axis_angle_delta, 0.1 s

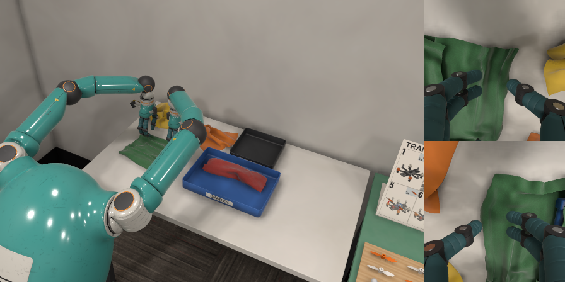R 636 -97 49, 0 0 -100, -100 4 0, 31, tips 0 -25 145, 12 23 146, -12 24 147. L 640 44 51, 0 -1 -100, 100 -3 0, 32, tips 0 25 146, 12 -24 147, -12 -24 146. Base. Camera -546 -745 1163, 71 29 -64, 42 -91 5

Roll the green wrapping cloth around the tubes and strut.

right position: -0.1 0.1 -0.6; gripper: 3.2; thumb: 0.0 0.0 0.0; index: 0.0 0.0 0.0; middle: 0.0 0.1 0.0
left position: -0.1 0.0 -0.6; gripper: 3.2; thumb: 0.0 0.0 0.0; index: 0.0 0.0 0.0; middle: 0.0 0.0 0.0
base: 0.0 0.0 0.0
